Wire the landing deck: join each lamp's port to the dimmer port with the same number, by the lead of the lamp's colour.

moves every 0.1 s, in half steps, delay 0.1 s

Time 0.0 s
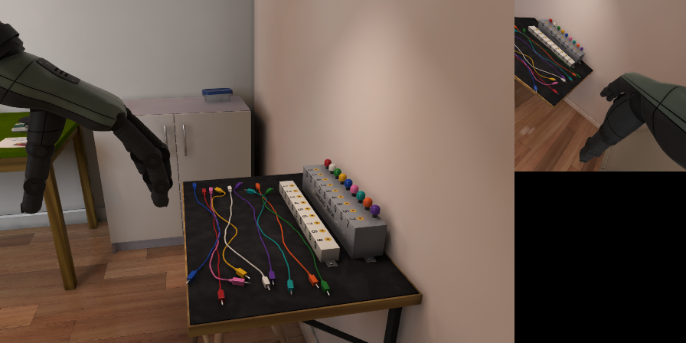C522 R453548356500600500595500531115t519487648i527625649m505626650r484626645e370540386

hold
B502500503
B507500512
B513500524
R505502505 B520501536
B526501545
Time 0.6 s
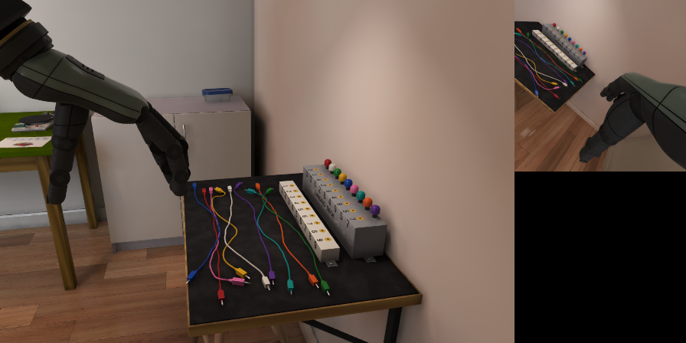C522 R459547365500600500593500536115t519487648i527625649m505626650r484626645e374540389

B529501551
R501500502 B532502556
B534502560
B534502558
B532502556
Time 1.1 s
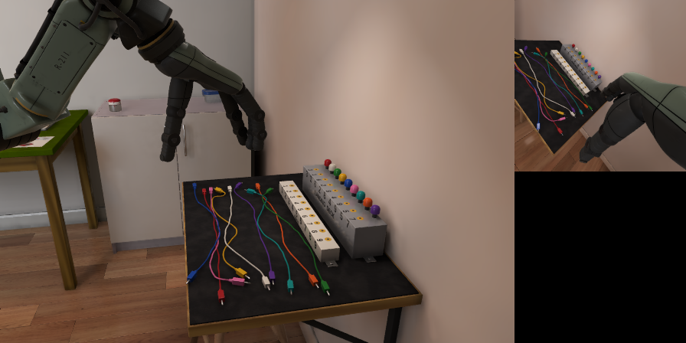C522 R483548406500600500584500555115t519487648i527625649m505626650r484626645e393540411

B529502551
B526501544
B521501535
B515501526
B508500514
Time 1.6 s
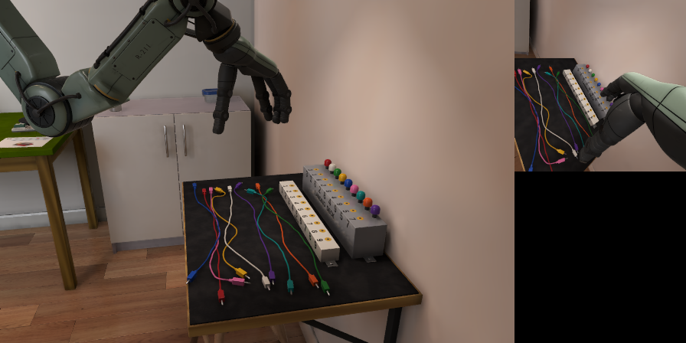C522 R495548443500600500573500568115t519487648i527625649m505626650r484626645e407540433

R497498493 B502500502
B499500491
B499500480
R500500500 B500500469
R502502501 B501500460
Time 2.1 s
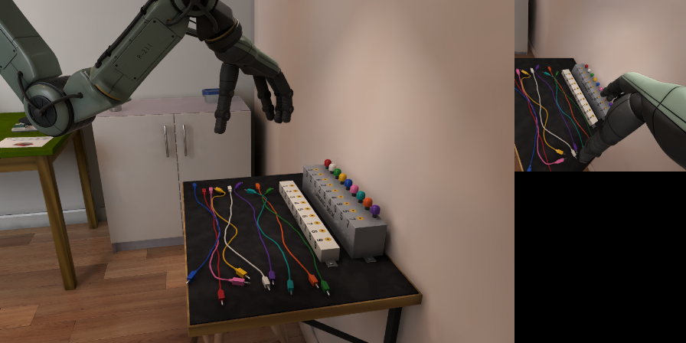C522 R495547438500600500575500566115t519487648i527625649m505626650r484626645e409539434

B500500452
R499500497 B500500446
B500500442
R499498497 B500500440
B500500440
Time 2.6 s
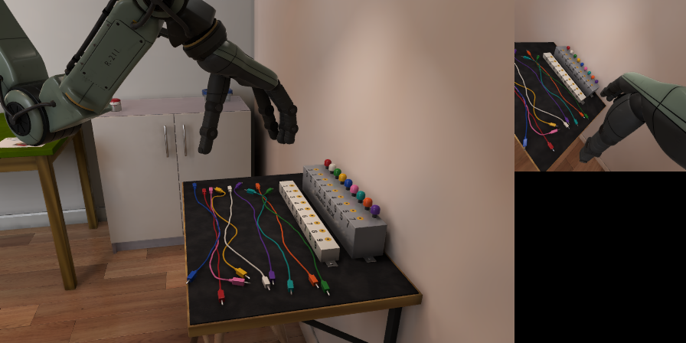C522 R492548403500600500588500548115t519487648i527625649m505626650r484626645e406539417

B500500442
B500500445
B500500451
B500500459
B500500469
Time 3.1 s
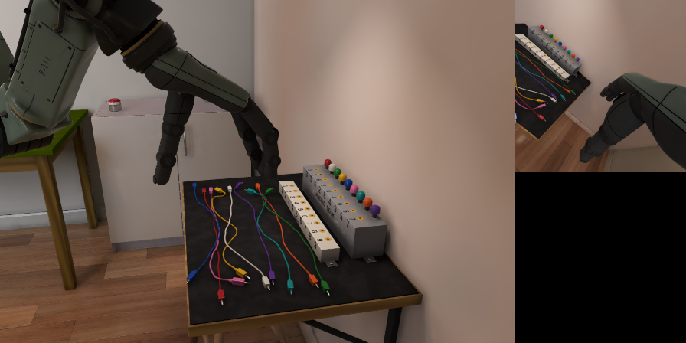C522 R484548374500600500595500531115t519487648i527625649m505626650r484626645e402539405

B500500479
R501500504 B500500489
hold
hold
B500500500
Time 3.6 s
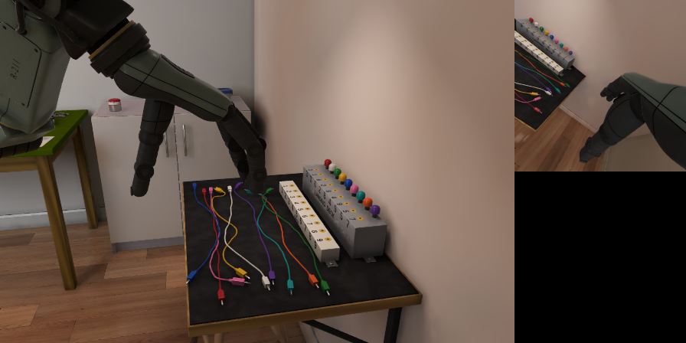C522 R480548367500600500597500525115t519487648i527625649m505626650r484626645e400539401

E508495
E524485
E538476
E536476
hold
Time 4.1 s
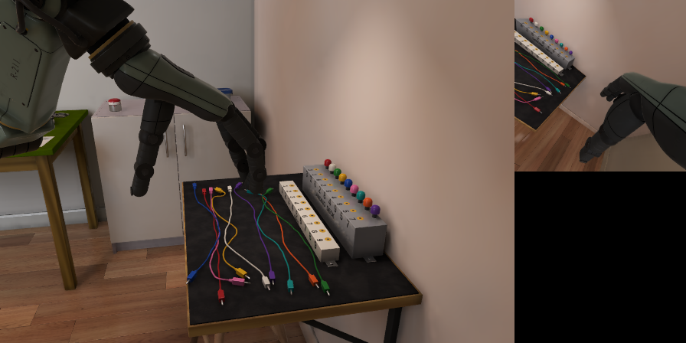C522 R480548367500600500597500525115t519487648i527625649m505626650r484626645e400540401

hold
hold
hold
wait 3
R500502500
R500510500e500510500
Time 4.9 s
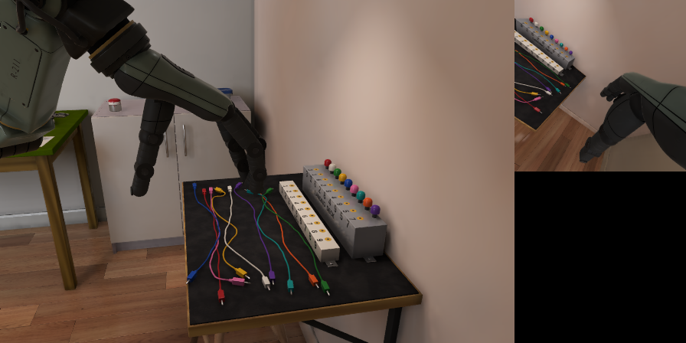C522 R480548367500600500597500525115t519487648i527625649m505626650r484626645e400539401

R500520500e500522500
R500532500e500532500
R500540500e500538500
R500548500e498544501
R500548500e497544503
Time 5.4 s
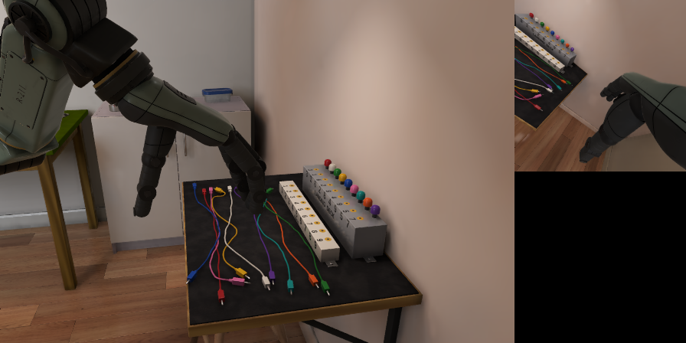C522 R480556367500600500597500525115t519487648i527625649m505626650r484626645e400546401

R499544502e498542501
R499540502e500540500
R500538500e500540500
R500540500e500540500
R500538500e500540500
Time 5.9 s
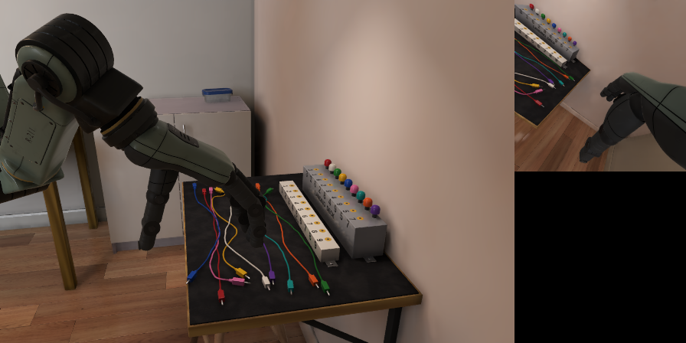C522 R480568367500600500597500525115t519487648i527625649m505626650r484626645e399558402

R500540500e500540500
R500540500e500540500
R498538499e500540500
R498538499e500540500
R500538500e500540500
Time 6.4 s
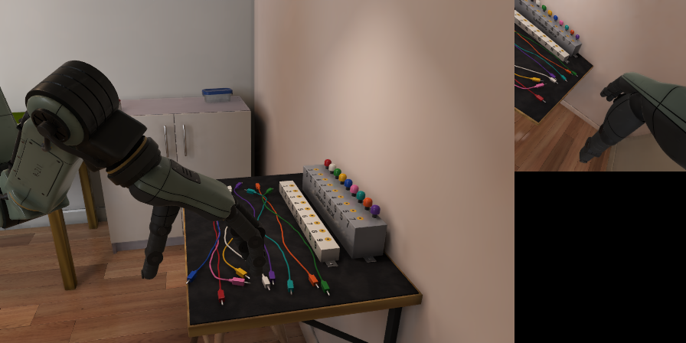C522 R480580366500600500597500525115t519487648i527625649m505626650r484626645e399569401

R499540502e500540500
R499538502e500540500
R500540500e500540500
R500540500e500540500
R500540500e500540500
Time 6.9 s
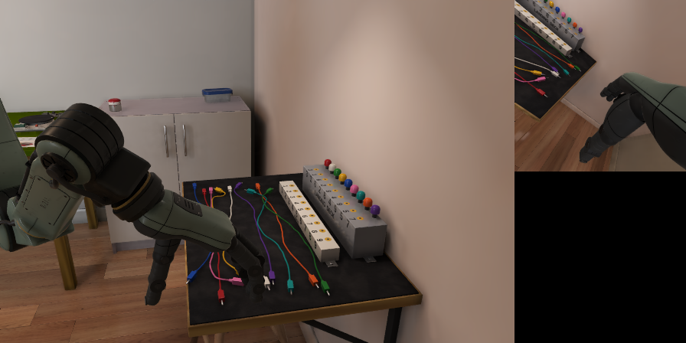C522 R480591367500600500597500525115t519487648i527625649m505626650r484626645e399580402

R500536500e502538499
R500526500e505536495
R500514500e503522497
hold
hold
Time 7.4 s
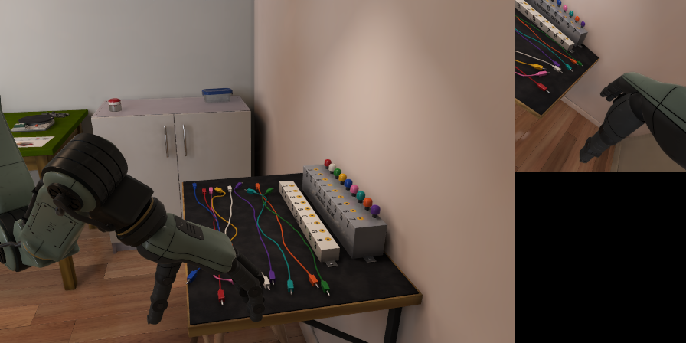C522 R480598367500600500597500525115t519487648i527625649m505626650r484626645e400590401

hold
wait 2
Ri498500500m500489500r500496501
Ri496500500m500459491r499473499
Ri494500499m501435465r501433476
Ri494500499m503444447r503431446
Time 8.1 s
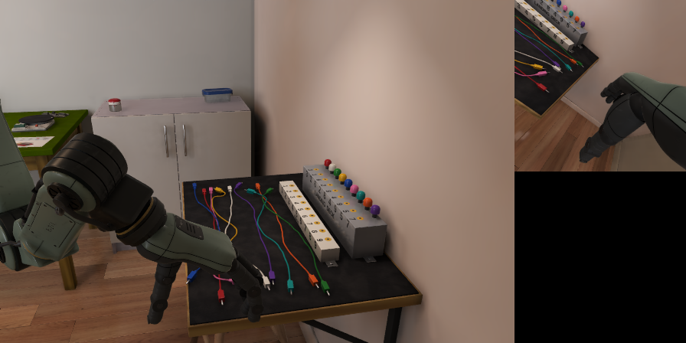C522 R480598367500600500597500525110t519487648i525625649m505609649r483617646e400590401

Rm501471456r503458440
Rm500493480r502489460
Rm501498492
Rm501500494
Rm501500495
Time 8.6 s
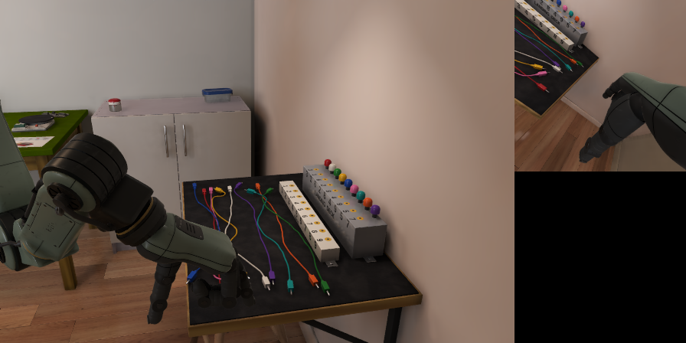C522 R480598367500600500597500525083t520487648i519625648m507553595r487548581e400590401

Rr500500499
hold
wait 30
R494508544504498501500t500503501i500490502
R491514587509496505500t500507501i500487502
R489516603509494505500t500510501i500486501
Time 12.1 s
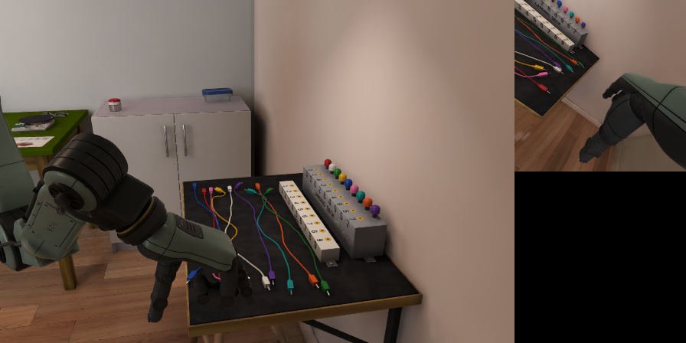C522 R480599370500600501597500526081t520487648i519622649m508553590r487548580e399591403

R490514601509494505500t500510500i500489500
R490514599512494503500t500510500i500489499
R488516598512494503500t500510500i500489493
R488516600511494505500t500510500i501489488
R490516601511494505500t500510496i502491484
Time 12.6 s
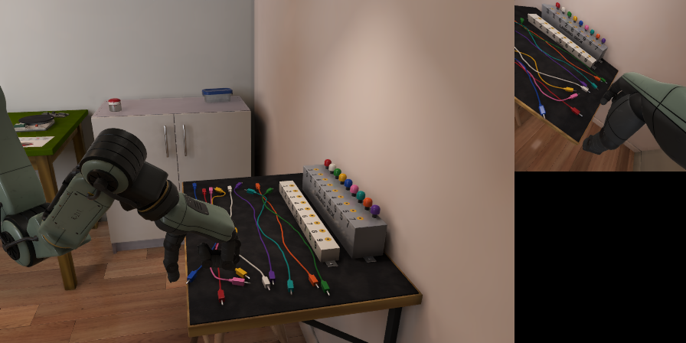C522 R477603398496599510595501531054t520504649i519600648m508553590r487548580e394598416

R490516599511494505500t500511489i502492488
R489514596511496505500t501510484i502491493
R489514594510496503500t502509484i502491498
R489514594510494503500t502509490i501494499
R491514595512494503500t501509496i501495500
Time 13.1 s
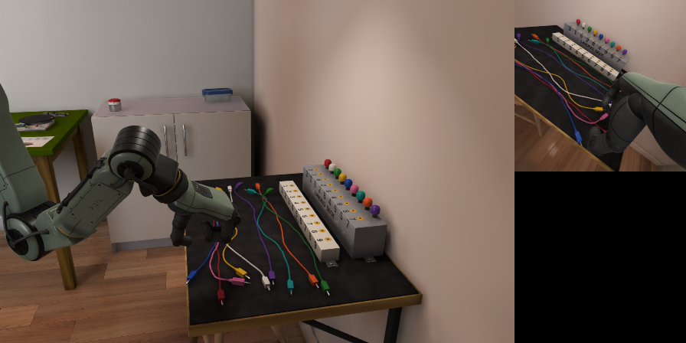C522 R473607426491598518593502536028t521521633i523584631m508553590r487548580e388602427

R492514593512494503500t500509499i500495500
R490516592509496505500
R490514592509496505500t500502500
R490514591512494503500t500501500i500499500
R491514589512494503500t500502500
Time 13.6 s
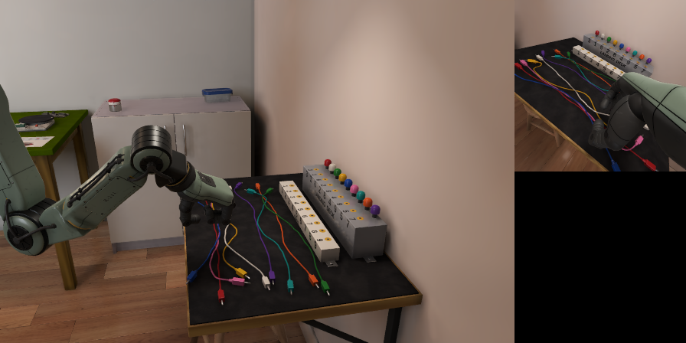C522 R470611453486596526591503541014t522532629i523577631m508553590r487548580e383605435

R491514589510496503500
R491514589510496503500t501503499i501496499m500500499r500500499
R491514589510496503500t500501500i500499500m499500500r500500501
R491514589510496503500t500502499i500499499m499500500r500500501
R491514589510496503500t500501500i500502500m500500501
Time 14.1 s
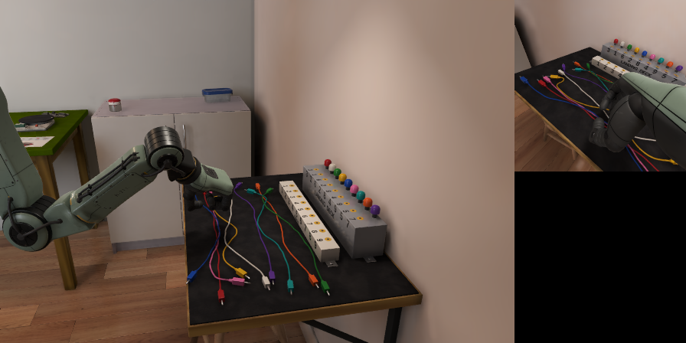C522 R467615479481592533589502545010t522535628i524575630m508553589r487548579e379606441

R491514587510496503500
R491514587510494503500
R491514587510494503500
R493514587512496503500
R493512581510498503500
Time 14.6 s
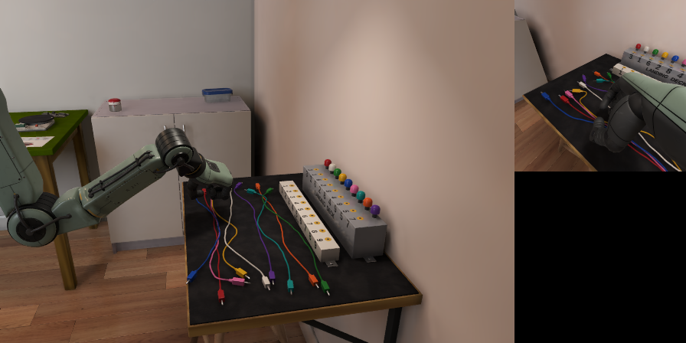C522 R464619506476588540586501551009t522536628i524577630m508553590r487548580e378606446

R495508550506498502500
hold
hold
hold
hold
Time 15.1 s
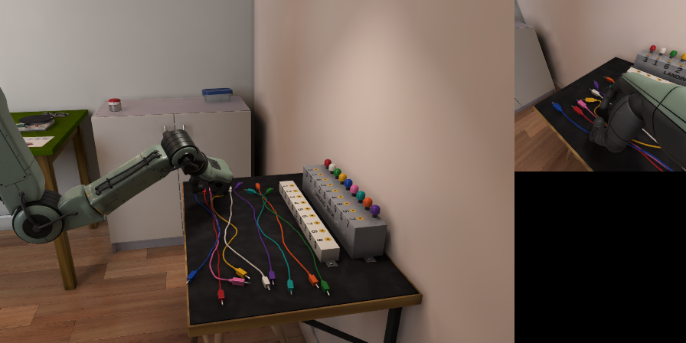C522 R463621515474587543586500552009t522536628i524577630m508553590r487548580e378605447

hold
R490516520
R481530538
R482536537
R489534526
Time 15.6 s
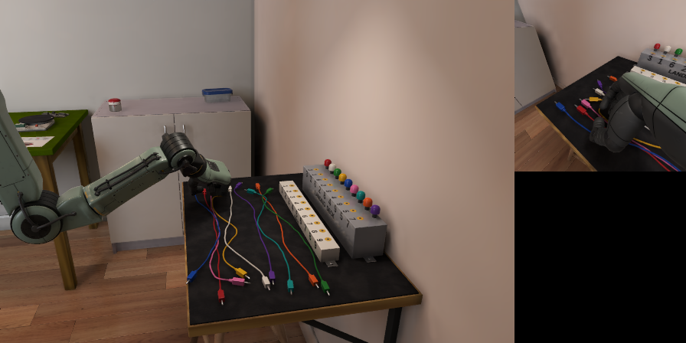C522 R461624519474587543586500552009t522536628i524577630m508553590r487548580e377606448

R495528519
R495520519
R496512524
R495504528
R496502524i499500501
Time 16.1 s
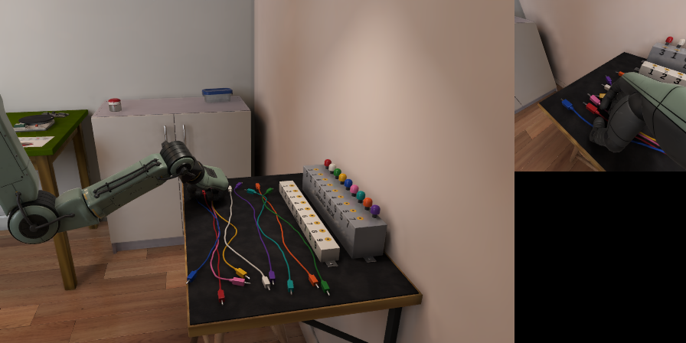C522 R459631527474587543586500552009t522536628i524576630m508553590r487548580e375606449

R495504517
R497504510
R499502504500502500500
hold
Ri500502501
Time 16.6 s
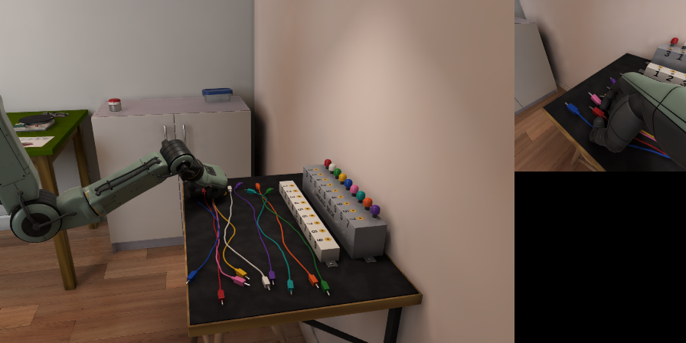C522 R458631530475587543586500551009t522536628i524576630m508553590r487548580e375606449

Ri499502501
hold
hold
Rt500501500i500500501
Rt500505500i501496500
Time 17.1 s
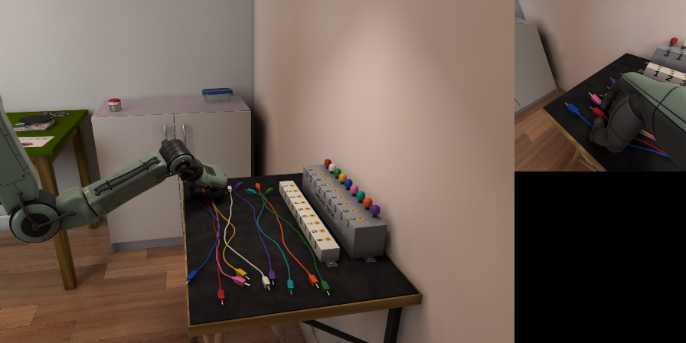C522 R458631530475587543586500551009t522536628i523576630m508553590r487548580e374606449

Ri501495500
hold
Ri500495500
Ri500495500
Rt500502500i500499500
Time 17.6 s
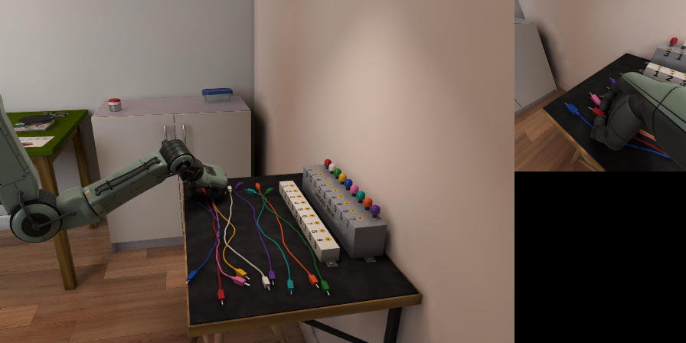C522 R458631530475587543586500551002t522541629i524572631m508553590r487548580e375606449

Rt500505497i501493496m500500498r500500498
Rt502514493i503485492m500499496r500500496
Rt503520489i504479488
Rm500500496r500500496
Ri504480488m500500496r500500497
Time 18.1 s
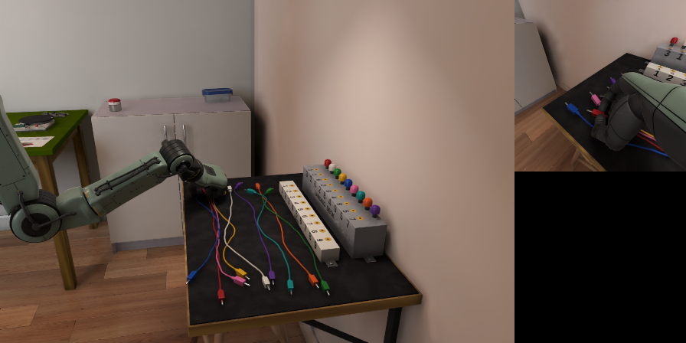C522 R458631530475587543586500551000t522543628i525569630m508552587r487548577e375606449

Rt503520489m500500496r500500497
Rm500500496r500500497
hold
Rt505521489i505479487m500500496r500501497
R500488500
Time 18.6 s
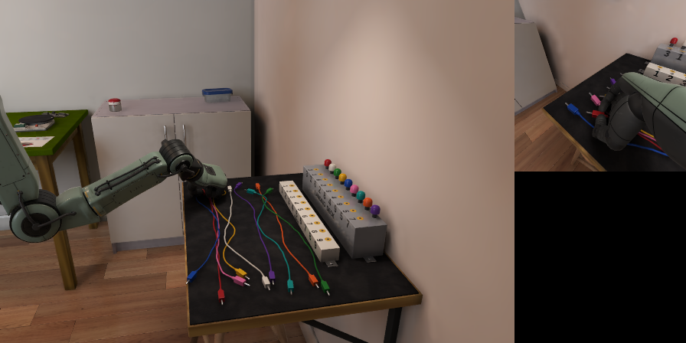C522 R458631530475587543586500551000t521543628i524568631m508552581r487548572e375606449

R500474500m500501497r500501497
R502464501
R502464501i505479486m500501498r500501498
R500476500
Rm500501499r500502499
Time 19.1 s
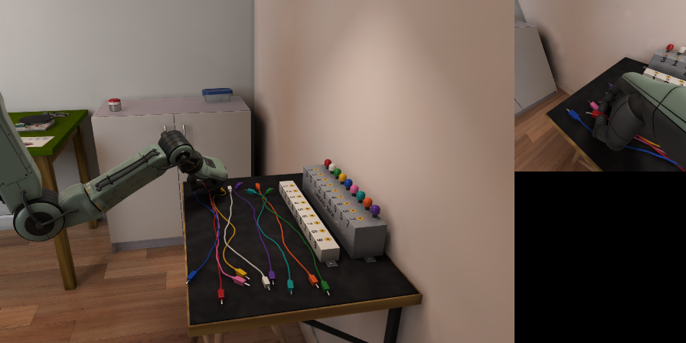C522 R458624530475587543586500551000t521543628i524568632m508553577r487550568e376606450

hold
hold
R522488496490496489500
R544474489479494478500
R551468489474494474500
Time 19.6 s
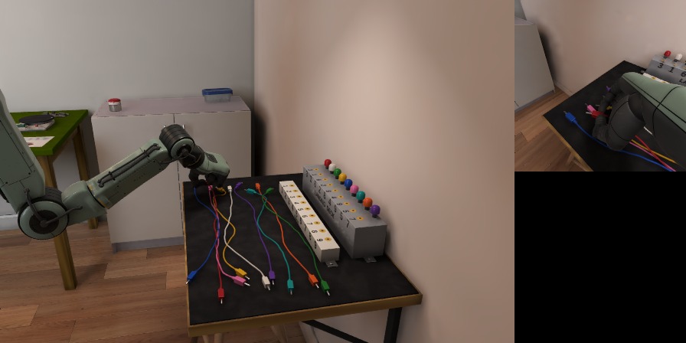C522 R462621529479590538585498553000t521543628i524568632m508554575r487552567e378605451

R549470488474494472500
R549470488474494472500
R549470488474494472500
R549472488474494472500
R549474488474494474500
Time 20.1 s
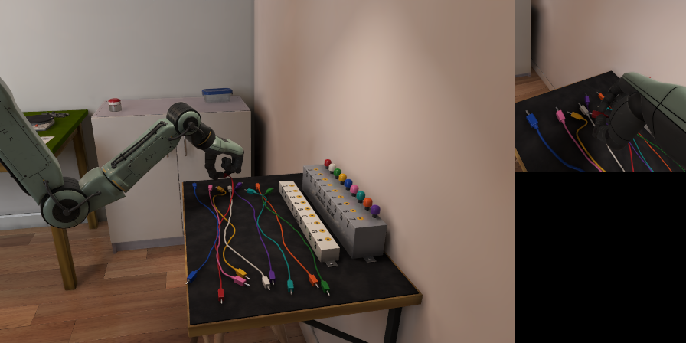C522 R477614524502599514580490559000t521543628i524568632m508554575r487552567e388602457

R549472488474494472500
R547474486474494472500
R546478483476494473500
R546480481476494473500
R547484479474494472500
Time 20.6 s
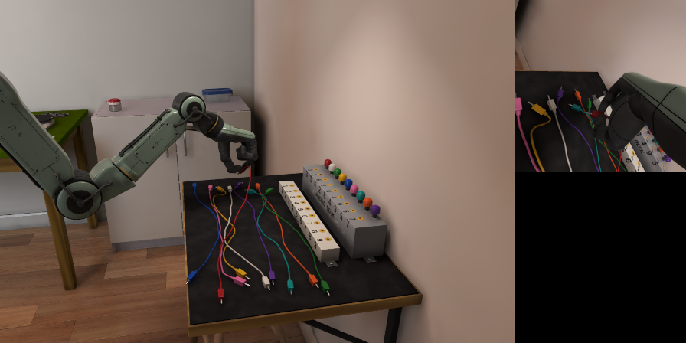C522 R491607519527596491573485567000t521543628i524568632m508554575r487552567e393599462

R546486477474494472500
R547490473474494472500
R547492471476494473500
R545494471476494473500
R544496468474494472500
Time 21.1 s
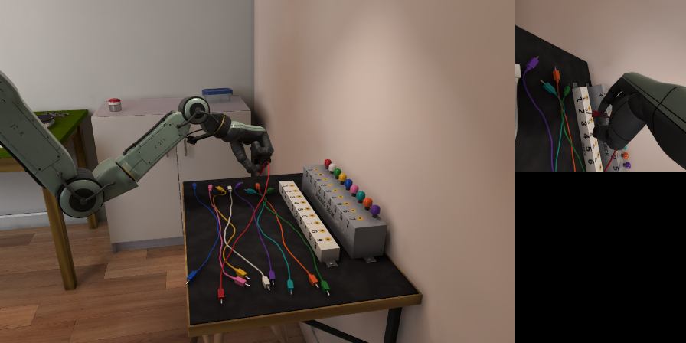C522 R506603511551581472565485574000t521543628i524568632m508554575r487552567e394598463

R546498469474494472500
R547500471476494475500
R551502481479496478500
R557506495483496479500
R561512512486496484500
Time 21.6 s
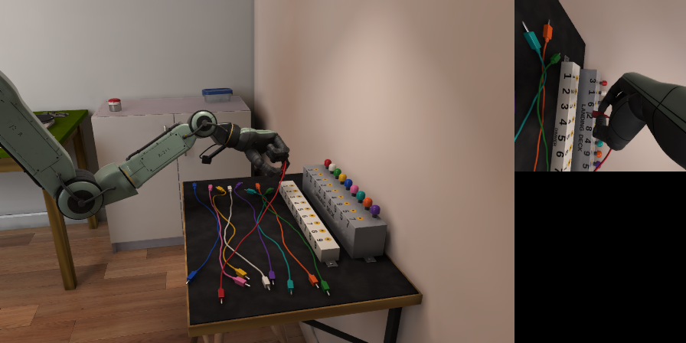C522 R520602504569559458558488580000t521543628i524568632m508554575r487552567e394598462

R558518522489496489500
R540528521494498492500
R520538512
R507544506501498498500
R501542502
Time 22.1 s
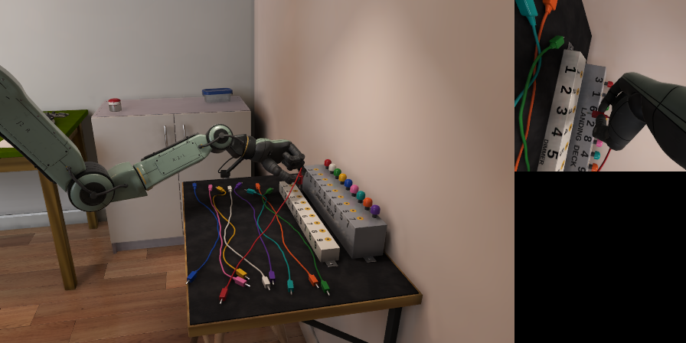C522 R532609507575550456556490582000t521543628i524568632m508554575r487552567e400595465

R498528499
hold
hold
R500500500
hold
hold
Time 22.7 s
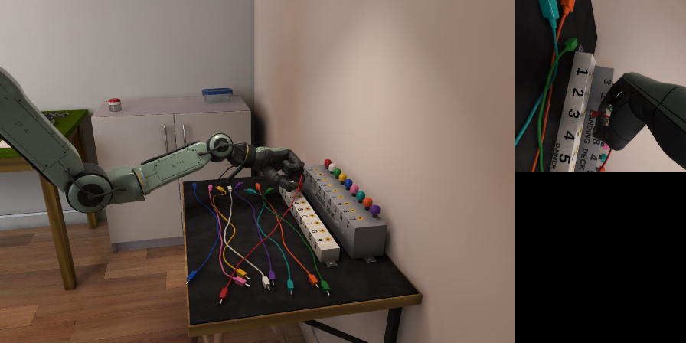C522 R532614507575549456555490583000t521543628i524568632m508554575r487552567e399595464

hold
R498500499502500499500
R498502499505500497500
R498506499
R500508500
R500510500
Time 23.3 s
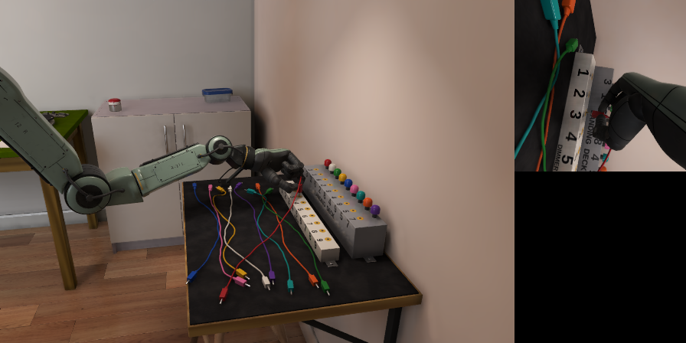C522 R531615507576550457555487582000t521543628i524568632m508554575r487552567e399596464

R500508500
hold
hold
hold
R500510500501500498500
R500518500503500497500
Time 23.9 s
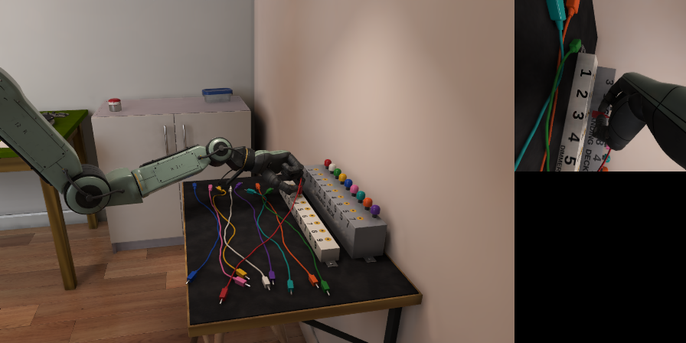C522 R532616507576549457555487582000t520543628i524568632m508554575r487552567e398596463

R500522500505500497500
R498526499507500496500
R498528499507500496500
R500528500507500498500
R500532500
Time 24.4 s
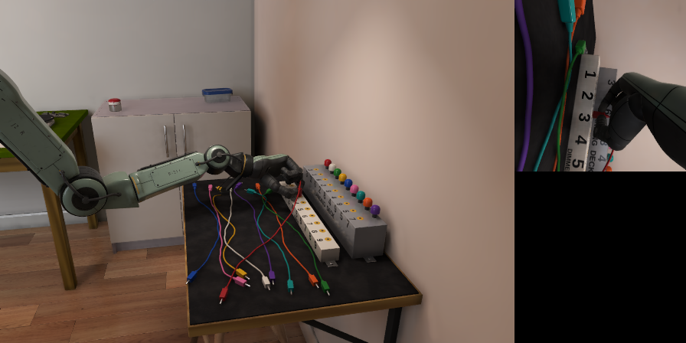C522 R531618508578548460554480582000t519543628i524568632m508554575r487552567e397597462

R500532500
R500530500500502500500
hold
R500526500499500502500
hold
